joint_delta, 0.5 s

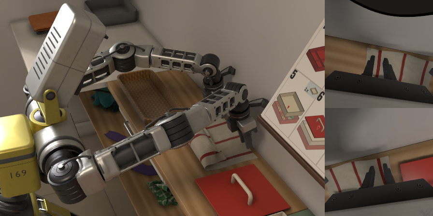R joints 108 1 -123 41 -64 71 -146, 648 -74 50, 29 -1 -96, 1 -100 1, 24. L joints 105 10 -110 47 -78 75 -144, 647 109 50, 28 1 -96, 1 -100 0, 24. Torso joints 231. Base. Camera -79 -1199 1045, 30 78 -55, 94 -35 1

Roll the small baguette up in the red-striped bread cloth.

R496509486529467430530500 L492510488523464438525500 B500500500
